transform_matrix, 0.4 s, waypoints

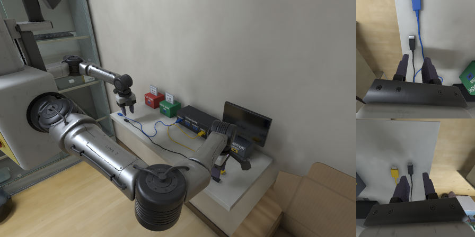R 330 -616 74, 0 0 -100, -100 3 0, 33. L 467 -14 71, 0 0 -100, 92 -39 0, 33. Base. Camera -193 -780 637, 71 46 -53, 54 -84 0
right matrix: -0.026 -1.000 0.002 0.330 -1.000 0.026 0.001 -0.616 -0.001 -0.002 -1.000 0.074; gripper: 0.033
left matrix: 0.392 0.920 0.003 0.467 0.920 -0.392 -0.001 -0.014 0.001 0.003 -1.000 0.071; gripper: 0.033
base: 0.000 0.000 0.000

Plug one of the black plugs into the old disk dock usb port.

right matrix: -0.180 -0.984 0.001 0.344 -0.984 0.180 0.001 -0.617 -0.002 0.000 -1.000 0.069
left matrix: 0.198 0.980 0.000 0.462 0.980 -0.198 0.004 0.010 0.004 -0.001 -1.000 0.068
